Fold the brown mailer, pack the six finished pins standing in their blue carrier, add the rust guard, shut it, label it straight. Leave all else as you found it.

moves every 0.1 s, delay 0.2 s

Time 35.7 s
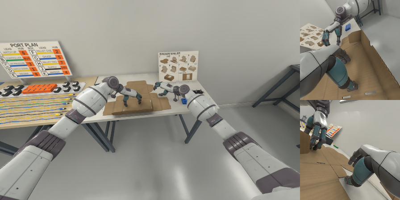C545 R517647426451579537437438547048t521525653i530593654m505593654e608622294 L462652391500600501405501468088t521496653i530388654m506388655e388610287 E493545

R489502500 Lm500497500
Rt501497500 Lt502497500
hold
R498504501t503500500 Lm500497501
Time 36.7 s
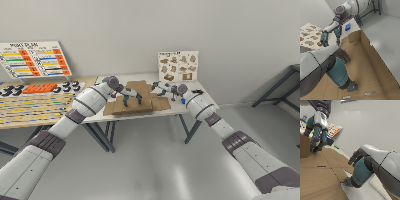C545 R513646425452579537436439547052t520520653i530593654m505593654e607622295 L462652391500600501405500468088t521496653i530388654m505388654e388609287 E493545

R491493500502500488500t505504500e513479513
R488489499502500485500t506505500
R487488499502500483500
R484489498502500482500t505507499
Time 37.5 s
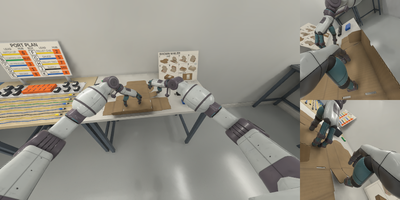C545 R507640424485589542417465544053t520520654i530593654m505593654e610610304 L462652391500600501405500468088t522496653i530388654m506388654e388609287 E493545

R479493498502500484500 Lt501496500
R477492498501501488500t507509499
R474491498501501494500 Lm500498501
R478493499500500498500
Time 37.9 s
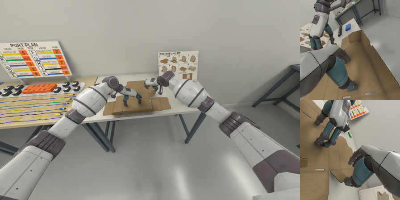C545 R500635423509589546411487544051t521522653i530593654m505593654e601606313 L462652391501600501405501468087t522496653i530388654m506388655e388610287 E493545

R487498500 Lt501496501
Rt505506500
Rt504504500
Rt503502500 Lm501499500
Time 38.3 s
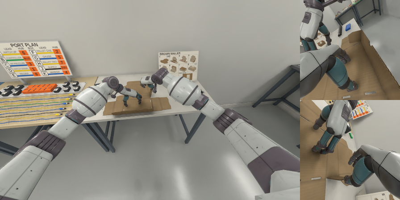C545 R495632423511588546411489544046t524527653i530593654m505593654e597605316 L462652391500600501405501468087t521495653i530388654m505388655e388610287 E493545

R503503503500502503500t499499500
R511499506499505509500t498498500i500499500m500499500e511503492
R519496507498507514500t498498500
R523494508497506515500
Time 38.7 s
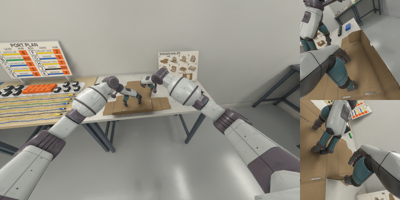C545 R496632423510589545412487546047t523526653i530593654m505593654e597605315 L462652391500600501405500468087t521495653i530388654m506388654e388609287 E493545

R521499506496501513500i500498500m500498500
R519505505494494511500t500503500m500499500 Lm500500501
R518509504493489510500t499500500i500499500
R518510504493487510500t500501500i500499500
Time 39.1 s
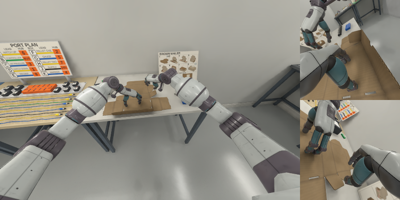C545 R503631425495591540418473550046t522525653i530591654m505592654e604606311 L462652391500600501405500468087t522495654i530388654m506388654e388609287 E493545

R517512504493487510500t500507499i500495499m500497500
R516513504493486510500t500500501i500499500m500498500
R513515504493486509500t500503500i500498500
R510520503494485508500t500498501i500501501
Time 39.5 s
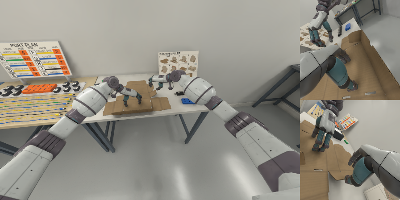C545 R510635425474593527414465536038t522530653i530588654m505589654e608604310 L462652391500600501405500468087t522496653i530388654m506388654e388609287 E493545

R507525503494485507500t500501500 Lt501496500
R504528503494484506500t500506499i500496499m500498500
R497523502495485505500t500501500i500498500m500500501
R486513500497487502500t500502500i500496500m500497500
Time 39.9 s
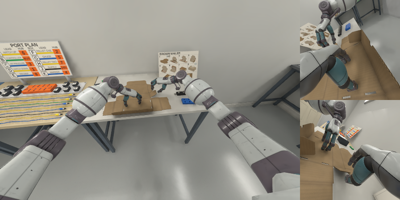C545 R513644425459590513412457520038t522530653i530588654m505589654e599607313 L462652391500600501405500468087t522496653i530388654m506388654e388609287 E493545

R479503500498489498500t500502500i500497500m500495500 Lm500500501
R480496501499490492500t500503500i500495500
R484494501499491488500t500503500i500496500m500495500
R487493502499492485500t500503500i500496500m500495500
